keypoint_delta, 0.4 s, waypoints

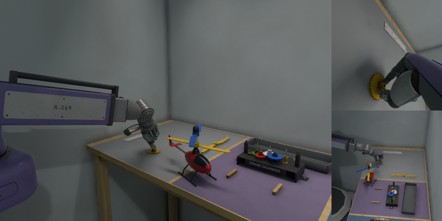R -64 378 973, 36 93 11, -30 0 95, 0, tips 15 37 122, 16 60 122, 6 36 85, -8 31 77, -18 32 69. Base. Camera 399, -1 22 98, 100 3 0

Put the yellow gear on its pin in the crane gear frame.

R500488500502500495499500504t500504499i500496499m500498495r500499495l501499495 B500500500
